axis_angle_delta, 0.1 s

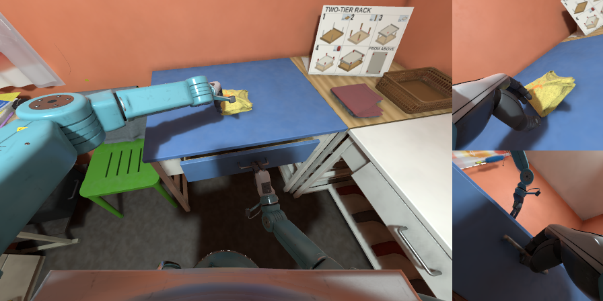R 509 -116 696, 92 18 -34, 34 6 94, 0, tips 16 43 123, 21 50 124, 5 45 124. L 694 23 858, 22 -21 -95, -98 -3 -22, 40, tips 15 -19 125, 21 -74 125, 4 -74 125. Base. Head 0 55. Camera 166 0 1289, 57 0 -82, 0 -100 0

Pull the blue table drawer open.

right position: -1.7 -0.3 0.3; rotation: 0.22 -0.97 -0.12 0.2; thumb: 0.4 2.8 -1.5; index: -0.2 -1.9 -1.0; middle: 0.0 -0.8 -0.5
left position: -0.1 0.0 0.0; gripper: 4.1; thumb: 0.0 0.0 0.0; middle: 0.0 0.0 0.0
base: 0.0 0.0 0.0
